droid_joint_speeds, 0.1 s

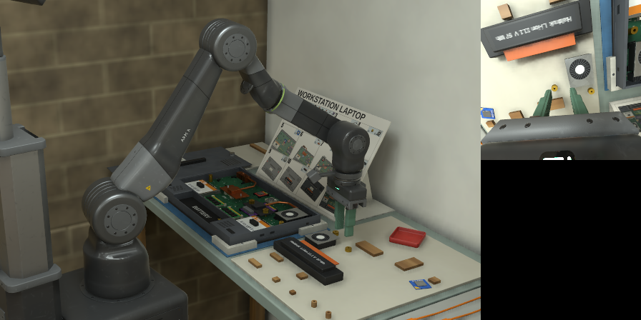R joints 13 45 77 0 58 2, 578 -192 62, 0 0 -100, 26 97 0, 35. Torso joints 480. Base. Camera -621 -1327 827, 58 74 -34, 79 -61 1

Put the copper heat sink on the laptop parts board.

[-0.41, -0.22, 0.23, 0.00, -0.01, 0.34, 0.68, 0.000, 0.000, 0.000, 0.00]
